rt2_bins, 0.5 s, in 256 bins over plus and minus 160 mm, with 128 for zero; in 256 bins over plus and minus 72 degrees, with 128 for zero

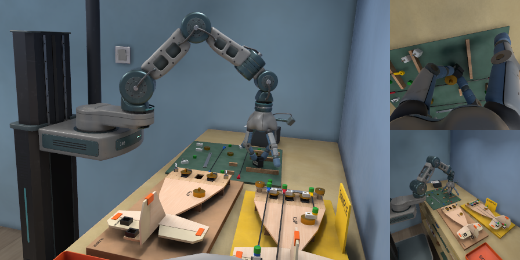R 617 164 857, 0 0 -100, -74 -67 0, 16, tips 0 -16 158, 111 0 149, 0 19 158, -111 0 148. Base. Camera 848 -1126 1254, -34 91 -24, 93 35 4

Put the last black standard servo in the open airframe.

0 108 84 158 128 127 184 253 128 128 128 126 128 129 128 128 128 128 128 128 128 128 128
